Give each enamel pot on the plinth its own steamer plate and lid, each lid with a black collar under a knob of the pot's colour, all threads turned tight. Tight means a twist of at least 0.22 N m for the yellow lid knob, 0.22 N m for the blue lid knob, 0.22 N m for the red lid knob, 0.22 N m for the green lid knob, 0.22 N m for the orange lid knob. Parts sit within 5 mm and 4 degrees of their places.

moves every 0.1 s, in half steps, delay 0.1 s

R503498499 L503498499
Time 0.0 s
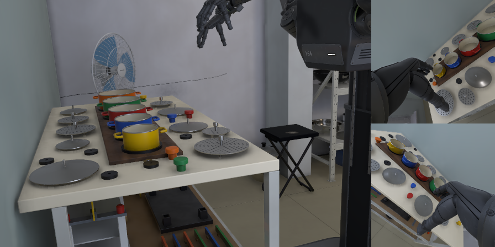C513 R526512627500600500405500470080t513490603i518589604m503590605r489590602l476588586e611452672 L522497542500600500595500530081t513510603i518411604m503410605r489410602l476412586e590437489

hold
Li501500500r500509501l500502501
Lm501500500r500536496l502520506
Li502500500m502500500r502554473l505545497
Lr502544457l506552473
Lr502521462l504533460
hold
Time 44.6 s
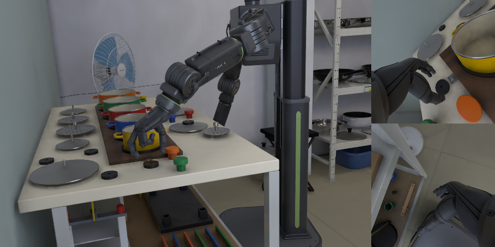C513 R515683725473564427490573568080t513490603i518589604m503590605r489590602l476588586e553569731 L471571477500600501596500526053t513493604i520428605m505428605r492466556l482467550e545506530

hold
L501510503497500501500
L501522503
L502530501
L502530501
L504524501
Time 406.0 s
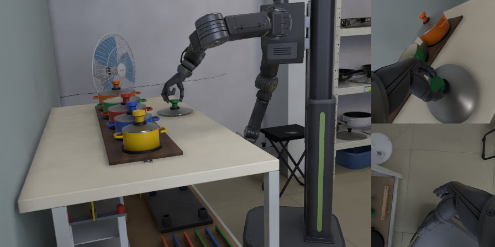C513 R563683736456563436507573568080t513490603i518589604m503590605r489590602l476588586e602568733 L484566634501600501600499496037t513486604i520436605m506437605r492466556l482467550e521499559

L503498499497464501500t500496500i500505500m500505500
Lt500496500
Lt501493499m499503499r500500499
Lt502483496i499507498m499507497r500500498l500499498
Lt503474492i498511497m499511495r500500497l501500498
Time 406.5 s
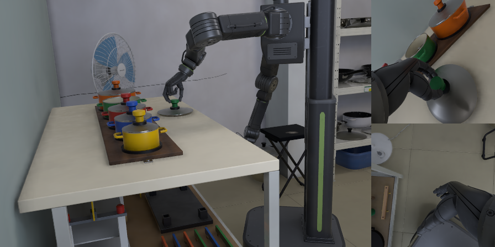C513 R563683736456563436507573568080t513490603i518589604m503590605r489590602l476588586e602568734 L484566634500600500598500518030t512483604i520440606m505440605r492466555l482467550e517498566

Lt503476493l501500498
Lt502475493i499513497m500513496r500500498l501500498
L501498498500508500500t502475492r500500498l500500498e501486498
L501500498500530500500r500500498l500500498e510480484
L500502500500558500500t502477493m500512496r500500498l500500498
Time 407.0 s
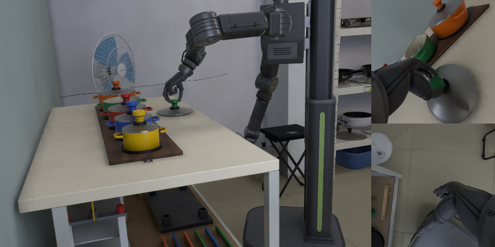C513 R563683736456563436507573568080t513490603i518589604m503590605r489590602l476588586e602568733 L484566634500600500599500513028t513481604i521441605m505441605r492467551l483467546e517496565

L500504500500586500500t502479494i498511497m500511496r500500498
L502506501500606500500t501480494i498510497m500510496r500500498l500499498e542484441
L502508501500618500500t501481495m500509497r500499498
L503508499501620498500i499509498e533484461
L504510499503612499500t502479494i499510498m499510497l500499499e521490476
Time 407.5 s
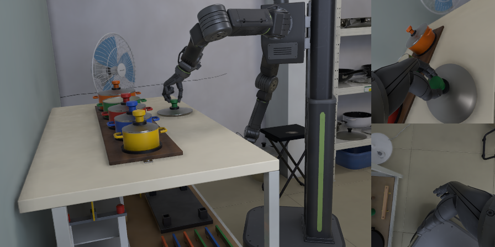C513 R563683736456563436507573568080t513490603i518589604m503590605r489590602l476588586e602568733 L484567634501600499583499444028t512482604i520441605m505441605r492466548l482466544e524492555

L504510499503604499500t503476493i498512497m499512496r499499499e508486494
L502510501502598501500t503475493i498513497e497500503
L500510500502594501500m500513496e494530504
L502512501502596501500t503475492r500499499
L504512501503604499500m500511497
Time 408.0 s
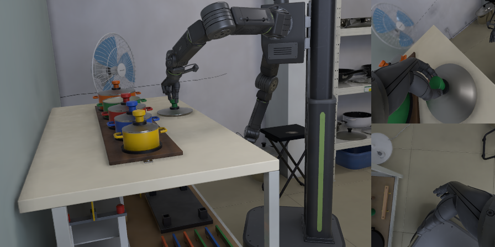C513 R563683736456563436507573568080t513490603i518589604m503590605r489590602l476588586e602568733 L484567634500600498532498405028t513482604i520441605m504442604r491465548l482465543e525492554

L506512500503614499500
L506510500503620497500
L506508500503620497500e453526568
L506506500501610496500e453512573
L504504499501592496500t501482496i499509498m500508498
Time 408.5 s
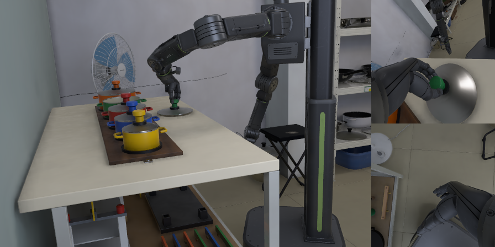C513 R563683736456563436507573568080t513490603i518589604m503590605r489590602l476588586e602569733 L484567634499600499454499411028t513482604i520441605m504442605r492464547l482465543e520500561

L505502498501562498500t500494499i500502499m500502499
L503498497501530498500t500501500i500499500m500499500
L503498497500488500500i500498500m500498500
L503498497498452499500t500501500i500498500m500498500e518492468
L503500499498418499500t500502500i500498500m500498500
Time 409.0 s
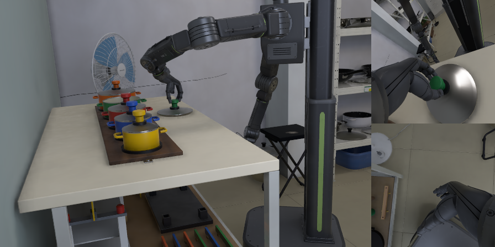C513 R563683736456563436507573568080t513490603i518589604m503590605r489590602l476588586e602569734 L484566634500600500432500427032t513484604i520439605m504440605r492464547l482465543e515501569

L504498501500396500500t500505500i500495500m500495500r500500501l500500501
L503498503502382501500i500495500m501494500r500501503l500501503e544476435
L501498503502380501500t499503500m501496500
L502498501502384501500r500501505l500501504
L502498501504392501500
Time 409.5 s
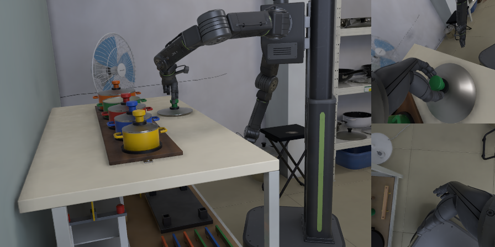C513 R563683736456563436507573568080t513490603i518589604m503590605r489590602l476588586e602568733 L484567633500600498509498400042t513488604i520434605m505433605r492466551l482466546e524495555

L503496503504394501500r500500503l500500503e521496476
L505496504504394501500r500500502
L501496503504388501500t500499500r500500502
L496494501503382503500
L494494500502376505500l501500501
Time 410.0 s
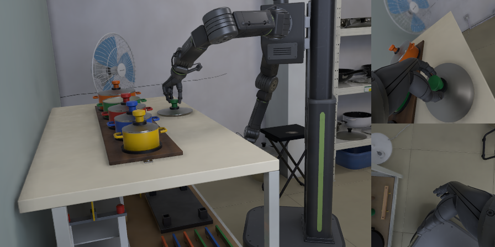C513 R563683736456564436507573568080t513490603i518589604m503590605r489590602l476588586e603568734 L485567633502600498571498429042t512488604i520433605m505433605r492466554l482466549e527496552

L494496500501374504500e459520549
L496496499501382504500t500495500i500505500m500505500l501501501e450508563
L500496500499396504500e448494571
L503498499499422504500t500495500i500505500m500505500e457484563
L503498499497454501500t500496500i500505500m500505500
